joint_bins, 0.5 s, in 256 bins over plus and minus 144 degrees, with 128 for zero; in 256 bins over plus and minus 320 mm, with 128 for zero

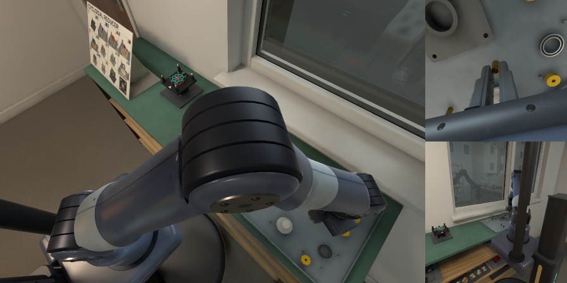R joints 40 55 74 0 51 -17, 461 -337 69, 0 0 -100, -39 -92 0, 10. Torso joints 557. Base. Camera 207 -235 691, 32 40 -86, 70 -71 -7

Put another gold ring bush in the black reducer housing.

115 120 139 128 125 142 1 128 128 128 128
